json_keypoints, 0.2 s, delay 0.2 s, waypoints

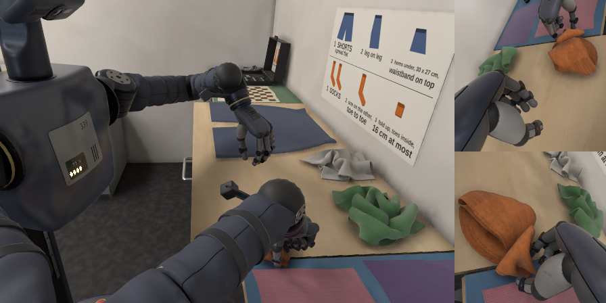R 552 -6 164, 0 -1 -100, 37 93 -1, 18, tips 15 24 124, 15 70 125, 7 43 75, -10 41 66, -22 39 60. L 450 226 255, 0 -1 -100, -86 51 -1, 20, tips 15 -29 124, 21 -64 125, 4 -65 125, -13 -65 121, -27 -67 109. Base. Camera 511 -482 624, -16 88 -45, 98 19 4
{"right": {"points": [552.2, -4.6, 283.9, 545.1, -23.4, 164.1, 559.2, 11.9, 163.8], "thumb": [15.2, 23.5, 124.2], "index": [15.5, 69.7, 125.4], "middle": [6.6, 43.4, 74.6], "ring": [-9.8, 40.7, 65.6], "little": [-21.6, 39.4, 59.6]}, "left": {"points": [449.5, 226.7, 375.1, 432.4, 236.3, 255.0, 467.3, 215.6, 255.2], "thumb": [15.0, -28.9, 124.2], "index": [20.6, -64.1, 125.4], "middle": [4.0, -64.7, 125.3], "ring": [-12.7, -65.4, 121.4], "little": [-27.4, -67.4, 109.4]}, "base": [0.0, 0.0, 0.000]}

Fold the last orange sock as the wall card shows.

{"right": {"points": [552.2, -5.1, 283.5, 546.7, -20.0, 163.6, 557.7, 7.7, 163.4], "thumb": [15.3, 28.9, 124.2], "index": [15.5, 62.0, 125.4], "middle": [6.6, 43.4, 74.7], "ring": [-9.8, 40.6, 64.7], "little": [-20.7, 39.5, 57.9]}, "left": {"points": [449.0, 226.1, 374.5, 431.7, 236.1, 254.4, 467.7, 215.2, 254.7], "thumb": [15.5, -28.5, 124.5], "ring": [-12.7, -65.6, 121.3], "little": [-27.7, -67.6, 109.8]}, "base": [0.0, 0.0, -0.001]}
